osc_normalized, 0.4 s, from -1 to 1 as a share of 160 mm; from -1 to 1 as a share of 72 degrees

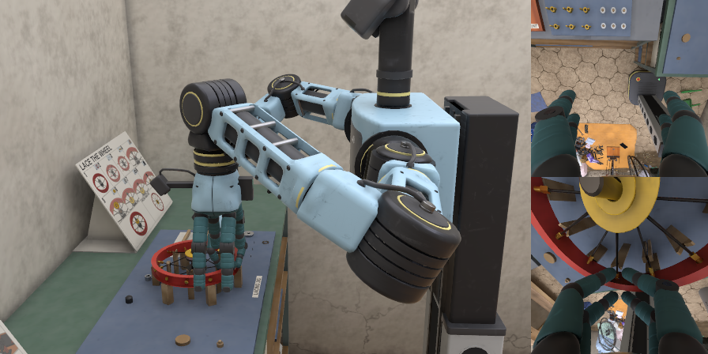R 398 -136 94, -11 32 -94, -42 -87 -25, 7, tips 19 -12 130, 19 11 130, -19 10 130, -19 -10 130. L 331 339 334, 0 0 -100, 0 -100 0, 112, tips 19 66 131, 19 -66 131, -19 -66 131, -19 66 131. Base. Camera 202 1058 683, 8 -95 -30, -100 -8 -2

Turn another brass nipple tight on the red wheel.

[0.039, 0.067, -0.034, -0.467, 0.250, -0.170, 0.82, 0.000, -0.008, 0.006, 0.000, 0.009, 0.006, 0.000, 0.006, 0.004, 0.000, 0.000, 0.000, 0.002, 0.012, -0.004, 0.000, 0.000, 0.000, -1.00, 0.000, 0.000, 0.000, 0.000, 0.000, 0.000, 0.000, 0.000, 0.000, 0.000, 0.000, 0.000, 0.000, 0.000, 0.000]
